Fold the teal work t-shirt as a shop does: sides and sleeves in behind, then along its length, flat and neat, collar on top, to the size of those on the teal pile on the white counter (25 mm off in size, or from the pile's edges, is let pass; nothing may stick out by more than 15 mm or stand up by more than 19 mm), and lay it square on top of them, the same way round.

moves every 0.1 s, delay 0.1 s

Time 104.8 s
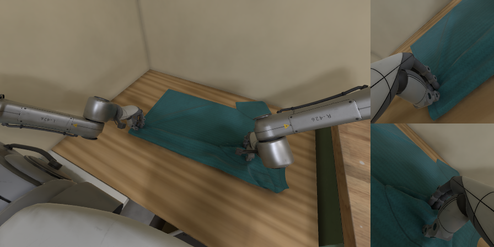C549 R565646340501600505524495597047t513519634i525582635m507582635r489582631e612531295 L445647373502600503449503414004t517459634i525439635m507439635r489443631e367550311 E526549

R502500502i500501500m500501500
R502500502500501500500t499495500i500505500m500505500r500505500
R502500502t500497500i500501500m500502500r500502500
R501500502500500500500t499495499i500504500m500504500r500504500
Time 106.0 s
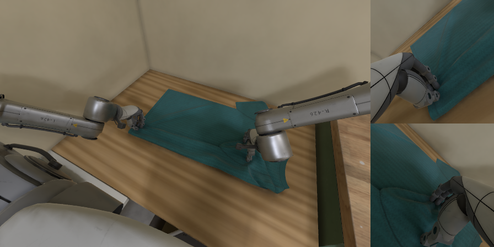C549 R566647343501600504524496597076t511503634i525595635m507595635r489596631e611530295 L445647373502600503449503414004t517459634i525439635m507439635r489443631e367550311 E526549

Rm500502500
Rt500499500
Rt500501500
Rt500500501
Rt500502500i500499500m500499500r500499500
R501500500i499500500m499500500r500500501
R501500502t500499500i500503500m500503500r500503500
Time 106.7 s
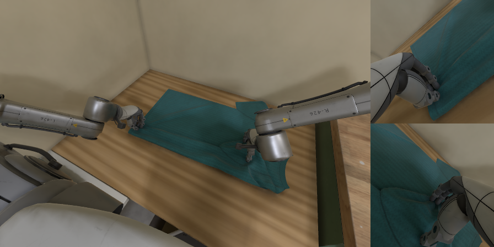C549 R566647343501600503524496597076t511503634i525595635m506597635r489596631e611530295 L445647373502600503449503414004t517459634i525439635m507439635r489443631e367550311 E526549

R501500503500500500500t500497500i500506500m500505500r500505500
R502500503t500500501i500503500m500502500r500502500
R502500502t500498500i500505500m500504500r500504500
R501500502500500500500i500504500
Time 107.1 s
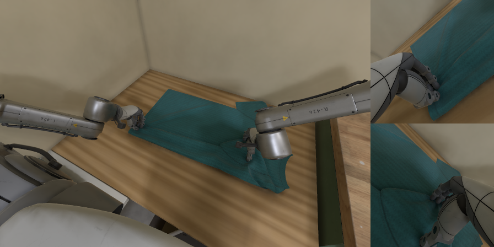C549 R566647344501600503524497597084t510500634i525600636m506600635r489601631e611530295 L445647373502600503449503414004t517459634i525439635m507439635r489443631e367550311 E526549

R501500502t499495499i500508499m500506500r500506500
R501500502t500497500m500503500r500503500
R501500502500500500500t499494500i500506500m500505500r500505500
R501500502t500497500i500500501m500501500r500501500
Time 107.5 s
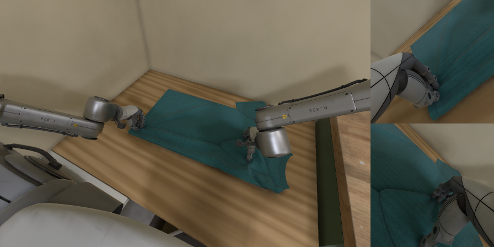C549 R566647346501600503524497597096t510495634i525609635m506606635r489606631e610530295 L445647373502600503449503414004t517459634i525439635m507439635r489443631e367550311 E526549

R502500502t499495499i500501500m500504500r500504500
R502500501t499494499i500502500m500505500r500505500
R501500500500500501500
R500498499
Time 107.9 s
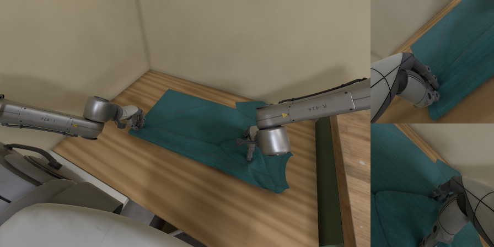C549 R567647347500600502524498597104t509489632i525612635m507611635r489612631e610530295 L445647373502600503449503414004t517459634i525439635m507439635r489443631e367550311 E526549

R500492499500500500500t500499499
R500486499
R500482499499500500500t500502501
R500480499
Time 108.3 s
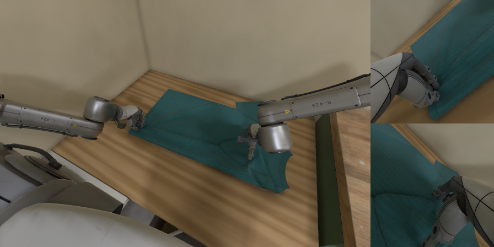C549 R567642347500600502524498597104t509488632i525611635m507612635r489612631e610526294 L445647373502600503449503414004t517459634i525439635m507439635r489443631e367550311 E526549

R501479499t500503501
R501479499499500500500
R500482499
R500486499
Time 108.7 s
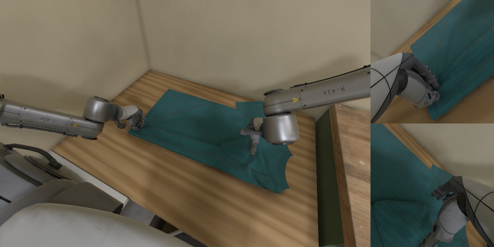C549 R567634347500600501524499597104t509491633i525611635m507612635r489612631e610520292 L445647373502600503449503414004t517459634i525439635m507439635r489443631e367550311 E526549

R500493499
hold
hold
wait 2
R501499494t501505501i500499500m500497500r500498500
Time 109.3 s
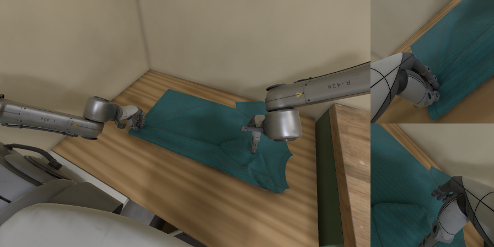C549 R567632347500600500524500597104t509491633i525611635m507612635r489612631e610517291 L445647373502600503449503414004t517459634i525439635m507439635r489443631e367550311 E526549

R502499490t501508501i500495500m500494500r500494500
R502499488t502510501i500492500m500491500r500491500
R501500486t502510500i500491500m500490500r500490500
R502501485t502510500i500491500m500489500r500490500
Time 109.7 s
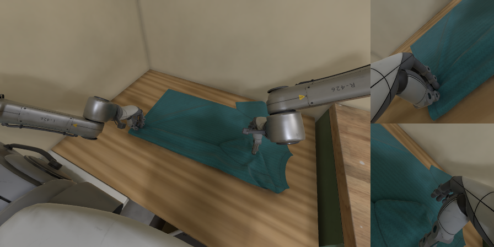C549 R567632343500600500524500597087t510501634i525604636m506604635r489605631e612517290 L445647373502600503449503414004t517459634i525439635m507439635r489443631e367550311 E526549

R502501484501500500500t502510500i500490500m500489500r500490500
R502500484t502510500i500489500m500489500r500489500
R502501484t502510500i500489500m500489500r500489500
R502502483t502509500i500489500m500489500r500489500e504500497
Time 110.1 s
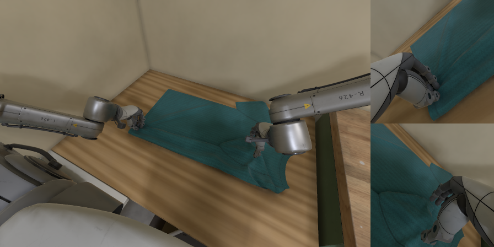C549 R568632337500600501524499597061t512513634i525591636m506590635r489591631e615517288 L445647373502600503449503414004t517459634i525439635m507439635r489443631e367550311 E526549

R503502482t501509500i500490500m500489500r500489500e504501497
R503502483501500500500t501509500i500490500m500489500r500489500e505502497
R503502483t501509500i500489500m500489500r500489500e505504497
R502503483t502509500i500489500m500489500r500489500
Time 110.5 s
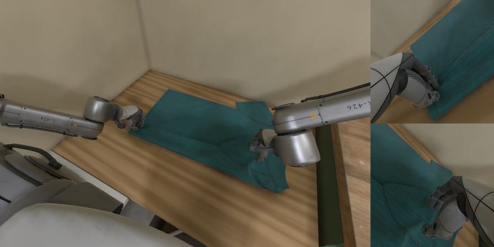C549 R569633331500600502524498597039t514523634i525579636m506578635r489579631e617518286 L445647373502600503449503414004t517459634i525439635m507439635r489443631e367550311 E526549

R502503484t502510500i500489500m500493500r500489500
R502503484t501509500i500494500m500495500r500494500
R503504485501500499500t500503500i500495500m500496500r500496500
R503505486i500498500m500499500r500499500
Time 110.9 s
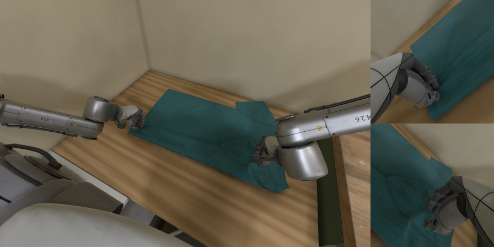C549 R570635323500600503524497597015t516535634i525566636m506566635r489566632e620520285 L445647373502600503449503414004t517459634i525439635m507439635r489443631e367550311 E526549

R502505487t500507498i499494498m500497499
R502506488t500501500i500499500m500499500
R502507489t500502499i500499499
R502508490t500508498i500496499m500498499
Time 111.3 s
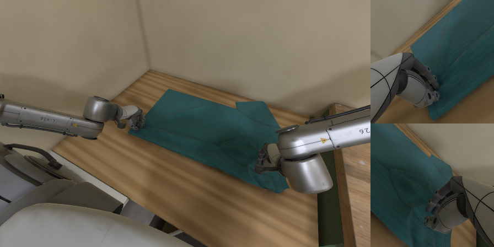C549 R571637319501600503524497597008t517539633i524562635m506564635r489565632e621523284 L445647373502600503449503414004t517459634i525439635m507439635r489443631e367550311 E526549

R502509492t500499501i500501500m500501500
R502509492i500503501m500501500
R501507493m500501501
R501506496
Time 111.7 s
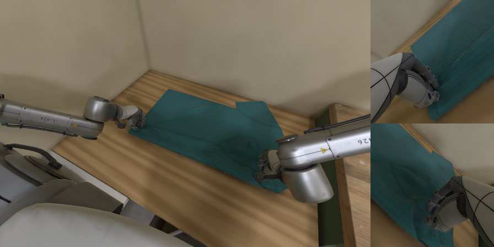C549 R571641315501600503524497597010t516538634i525563635m506564635r489565632e623528284 L445647373502600503449503414004t517459634i525439635m507439635r489443631e367550311 E526549

R501507498
R500508499
R500508499
R500507499
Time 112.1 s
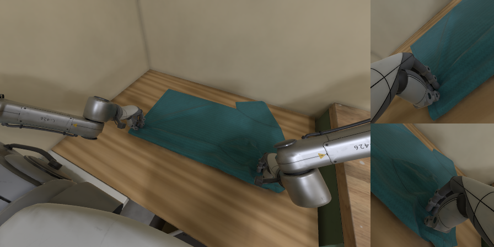C549 R571645314501600503524497597011t516537635i525564635m506564636r489565632e623531285 L445647373502600503449503414004t517459634i525439635m507439635r489443631e367550311 E526549

R501506499
R503504498
R505502497
R507502497
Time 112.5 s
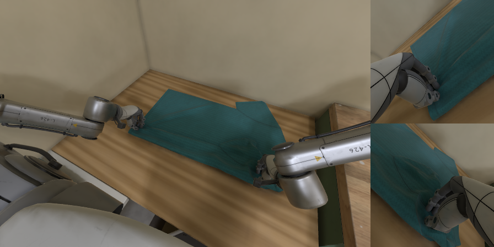C549 R572647314501600503524497597010t516538634i525564635m506564636r489565632e624533285 L445647373502600503449503414004t517459634i525439635m507439635r489443631e367550311 E526549

R508501497t500499500
R508501496
R508502496t500498500
R508501496
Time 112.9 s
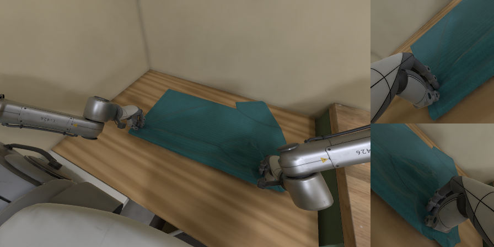C549 R574647314501600503524497597009t517539634i525564635m506564636r489565632e626532283 L445647373502600503449503414004t517459634i525439635m507439635r489443631e367550311 E526549

R508501496t499497501
R508501497e502498497
R507501497t499497501e500497499
R505501497m500500499e501498499
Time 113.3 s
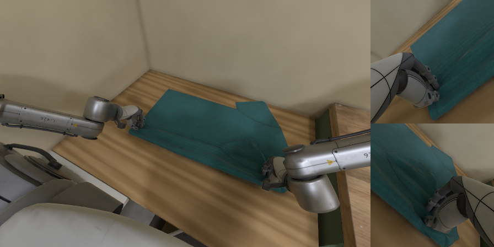C549 R577646313501600503524497597010t516538634i525564635m506564636r489565632e627531281 L445647373502600503449503414004t517459634i525439635m507439635r489443631e367550312 E526549

hold
Rt499497501
Ri501500500
Rt499496501
R501501497m500500501 L500501498
R500502496 L499501496
